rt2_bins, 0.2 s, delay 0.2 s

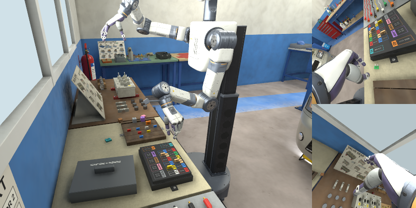R 596 -63 1261, 0 0 -100, 100 0 0, 96, tips 15 -12 123, 21 106 124, 4 106 125, -13 107 122, -28 104 102. L 354 356 847, 0 0 -100, 45 -89 0, 14, tips 15 -27 125, 15 -68 125, 6 -44 74, -10 -40 66, -21 -39 59. Base. Camera 579 1133 1352, -17 -90 -39, -98 19 0

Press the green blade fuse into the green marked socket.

0 128 128 128 128 128 128 0 128 128 128 128 128 128 128 128 128 128 128 128 128 128 128 131 130 127 127 128 80 222 128 128 128 129 129 128 128 128 128 128 128 128 128 128 128 128 128 128
